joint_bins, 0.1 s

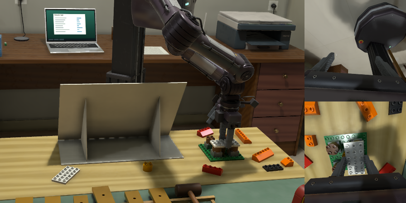R joints 61 50 -100 101 -61 -24 -80, 375 -220 798, 0 -1 -100, 59 -81 1, 47. L joints -12 -2 29 73 8 -91 -27, 184 350 642, -46 -19 -87, 21 -97 11, 110. Torso joints 811. Base. Camera 642 -1711 1472, -33 88 -34, 93 37 6

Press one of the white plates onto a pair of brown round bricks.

129 129 129 130 126 128 130 141 128 128 128 128 128 128 128 255 128 128 128 128
